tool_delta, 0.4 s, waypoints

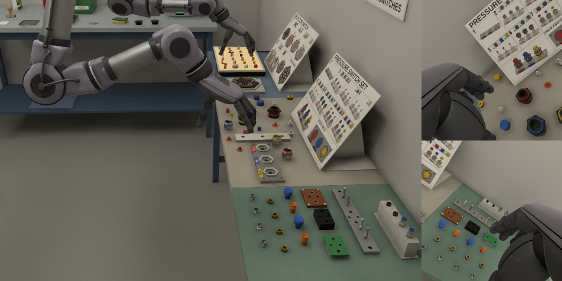R 40 474 937, 0 100 0, 100 0 1, 96, tips 15 -12 123, 26 105 124, 5 106 125, -16 106 122, -40 102 103. L 106 528 1651, 0 100 0, -100 0 0, 96, tips 15 12 123, 26 -105 124, 5 -106 125, -16 -106 122, -40 -102 103. Base. Camera 781, 1 49 87, 100 -1 0

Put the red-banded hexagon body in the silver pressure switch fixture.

R500500500500500500500t500500500i500500500m500500500r500500500l500500500 L500500500500500500500 B485527408
